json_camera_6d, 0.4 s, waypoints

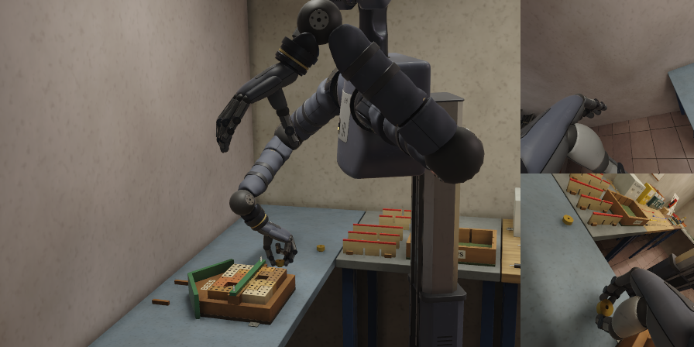R 56 260 2036, 4 97 24, 98 -8 17, 20, tips 15 30 125, 23 64 125, 6 65 126, -10 40 60, -21 39 54. L -1 -54 1166, 4 97 24, 100 -5 5, 96, tips 15 12 123, 21 -106 124, 4 -106 125, -13 -107 122, -28 -104 102. Base. Camera 797, -4 -97 -24
{"right": {"position": [0.056, 0.260, 2.036], "rotation": [-0.184, -0.233, 0.955, 0.982, -0.083, 0.169], "gripper": 0.020, "thumb": [0.015, 0.030, 0.125], "index": [0.023, 0.064, 0.125], "middle": [0.006, 0.065, 0.126], "ring": [-0.010, 0.040, 0.060], "little": [-0.021, 0.039, 0.054]}, "left": {"position": [-0.001, -0.054, 1.166], "rotation": [-0.057, -0.239, 0.969, 0.998, -0.052, 0.045], "gripper": 0.096, "thumb": [0.015, 0.012, 0.123], "index": [0.021, -0.106, 0.124], "middle": [0.004, -0.106, 0.125], "ring": [-0.013, -0.107, 0.122], "little": [-0.028, -0.104, 0.102]}, "base": [0.000, 0.000, 0.000]}

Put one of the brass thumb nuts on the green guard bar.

{"right": {"position": [0.037, 0.193, 1.995], "rotation": [-0.184, -0.233, 0.955, 0.982, -0.084, 0.168], "gripper": 0.005, "thumb": [0.016, 0.047, 0.119], "index": [0.022, 0.056, 0.122], "middle": [0.006, 0.055, 0.122], "ring": [-0.010, 0.041, 0.057], "little": [-0.021, 0.040, 0.052]}, "left": {"position": [-0.001, -0.054, 1.166], "rotation": [-0.057, -0.239, 0.969, 0.998, -0.052, 0.045], "gripper": 0.096, "thumb": [0.015, 0.012, 0.123], "index": [0.021, -0.106, 0.124], "middle": [0.004, -0.106, 0.125], "ring": [-0.013, -0.107, 0.122], "little": [-0.028, -0.104, 0.102]}, "base": [0.000, 0.000, 0.000]}
